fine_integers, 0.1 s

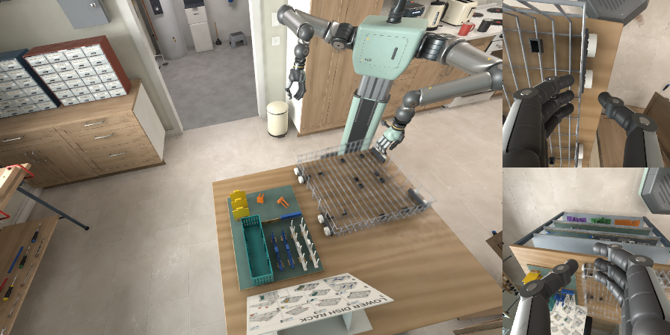R 471 -338 302, 28 0 -96, -74 64 -22, 21, tips 0 -20 145, 23 18 147, 0 19 147, -23 18 147. L 427 209 96, 0 0 -100, -73 68 0, 33, tips 0 26 145, 23 -25 147, 0 -25 146, -23 -24 147. Base. Camera 1528 144 1014, -51 -42 -75, -55 83 -10
47117,-33778,30215,-12222,26041,-1736,2118,0,-2030,14471,2303,1816,14661,0,1858,14668,-2303,1843,14687,42742,20908,9608,12565,-28743,-9,3276,0,2592,14492,2303,-2491,14695,0,-2454,14629,-2303,-2439,14691,0,0,0

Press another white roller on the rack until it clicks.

47124,-33772,30216,-12221,26039,-1729,2133,0,-2089,14469,2303,1792,14626,0,1904,14661,-2303,1907,14679,42811,20949,5838,12580,-28773,36,3291,0,2580,14477,2303,-2507,14708,0,-2472,14636,-2303,-2419,14691,-4,7,2
